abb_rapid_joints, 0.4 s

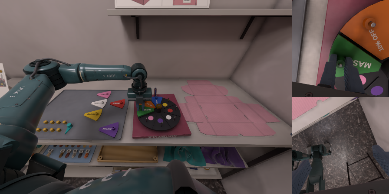R joints -6 108 18 114 -69 93 -152, 352 -398 1052, 0 0 -100, 0 -100 0, 110. L joints 93 39 -96 104 -89 86 -98, 451 149 917, 0 0 -100, 30 -95 0, 15. Torso joints 362. Base. Head 16 40. Camera 111 23 1299, 74 21 -64, 27 -96 0
T_ROB_R: MoveAbsJ [-5.7,108.3,17.6,113.6,-68.7,92.9,-152.1], vmax, fine, tool0;
T_ROB_R: g_MoveTo 110.0;
T_ROB_L: MoveAbsJ [92.9,39.2,-95.8,103.7,-89.1,85.5,-98.0], vmax, fine, tool0;
T_ROB_L: g_MoveTo 14.7;
Set_torso [361.7];
Set_base [0.0,0.0,0.0];
Set_head [15.8,40.0];

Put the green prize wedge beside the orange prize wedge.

T_ROB_L: MoveAbsJ [92.2,39.2,-96.2,103.7,-89.8,84.9,-98.0], vmax, fine, tool0;
T_ROB_L: g_MoveTo 0.0;
Set_base [-0.1,0.1,0.0];
